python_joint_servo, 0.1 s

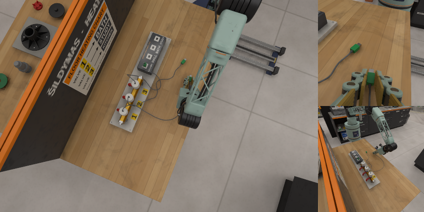R joints -3 72 60 -6 94 -5, 803 3 43, -71 -14 -69, -18 98 -1, 17. Torso joints 155. Camera 1163 -46 1119, -14 -6 -99, -38 93 0
arm.servo_j([-0.049, 1.258, 1.044, -0.102, 1.637, -0.089])
arm.gripper.move(0.017)
torso.move(0.155)

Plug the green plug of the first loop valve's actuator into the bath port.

arm.servo_j([-0.039, 1.182, 1.131, -0.103, 1.569, -0.009])
arm.gripper.move(0.007)
